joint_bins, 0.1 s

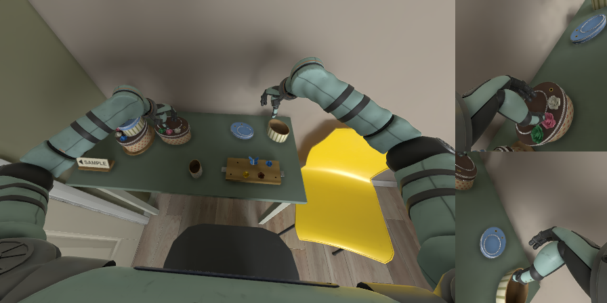R joints 65 45 -46 95 78 -85 55, 581 -114 173, 1 0 -100, 90 43 0, 60, tips 13 3 105, 18 75 105, 3 76 105. L joints 40 59 -31 102 74 -76 46, 547 274 109, 0 0 -100, -96 28 0, 32, tips 13 -17 105, 20 -62 105, 5 -61 105. Torso joints 255. Base. Head 4 51. Camera 126 6 568, 54 4 -84, 7 -100 -1

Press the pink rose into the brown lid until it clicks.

128 128 128 128 128 128 128 192 128 128 128 128 128 128 128 128 128 127 127 128 127 126 130 127 102 128 128 128 128 128 128 128 128 128 128 128 128 128 128 128
